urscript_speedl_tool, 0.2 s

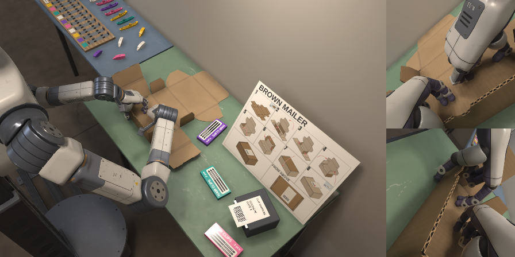R -140 1147 847, 14 98 12, -57 -2 82, 28, tips 16 17 107, 16 77 108, 6 44 74, -10 40 66, -21 39 59. L -238 1128 892, -4 100 -4, -81 -6 -59, 57, tips 15 -11 125, 24 -83 125, 6 -84 125, -10 -40 66, -21 -39 59. Base. Camera 1927, 0 81 59, 100 0 0

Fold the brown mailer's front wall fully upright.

speedl(in_tool([0.000, 0.000, 0.000, 0.00, 0.00, 0.00]), a=5) # right
rq_move(175) # right
set_thumb([0.004, 0.005, -0.005]) # right
set_index([0.000, 0.000, 0.000]) # right
set_middle([0.000, 0.000, 0.000]) # right
set_ring([0.000, 0.000, 0.000]) # right
set_little([0.000, 0.000, 0.000]) # right
speedl(in_tool([0.000, 0.000, 0.015, 0.00, 0.00, 0.00]), a=5) # left
rq_move(101) # left
set_thumb([0.000, 0.005, -0.004]) # left
set_index([0.000, 0.000, 0.000]) # left
set_middle([0.000, 0.000, 0.000]) # left
set_ring([0.000, 0.000, 0.000]) # left
set_little([0.000, 0.000, 0.000]) # left
set_base([0.000, 0.000, 0.00])
